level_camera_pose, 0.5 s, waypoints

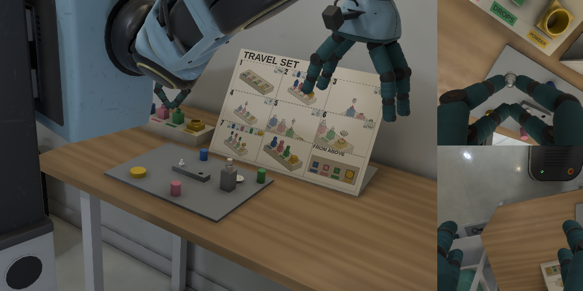R 200 212 673, 0 100 0, -69 0 73, 112, tips 19 -66 131, 19 66 131, -19 66 131, -19 -66 131. L -100 459 1293, 0 98 -21, 100 -1 -5, 8, tips 19 12 130, 19 -12 131, -19 -5 130, -19 5 130. Base. Camera 1350, 2 41 91, 100 -6 0
R550553418500600500431500573112t500500500i500500500m500500500r500500500 L475615573500598479600499495008t500500500i500500500m500500500r500500500 B500500500

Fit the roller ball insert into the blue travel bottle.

L459619604498598480599500487000t500488495i500520490m500516491r500484491 B500499500
